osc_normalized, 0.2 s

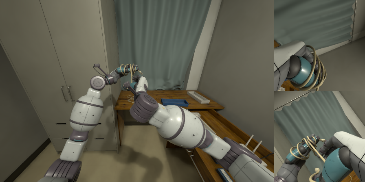R 706 44 598, 75 63 -20, 65 -67 35, 54, tips 25 24 154, 30 98 154, 6 98 154. L 782 8 679, -8 -96 25, -100 8 -1, 0, tips 14 -48 154, 30 -59 154, 7 -61 154. Base. Head 0 23. Camera 180 0 769, 92 0 -39, 0 -100 0

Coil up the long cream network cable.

[-0.098, -0.053, 0.025, 0.000, 0.002, -0.017, -0.10, -0.004, -0.011, -0.001, 0.000, 0.000, 0.000, 0.000, 0.000, 0.000, 0.000, 0.000, 0.000, 0.000, 0.000, 0.000, 1.00, 0.000, 0.000, 0.000, 0.000, 0.000, 0.000, 0.000, 0.000, 0.000, 0.000, 0.000, 0.000, 0.000, 0.000]
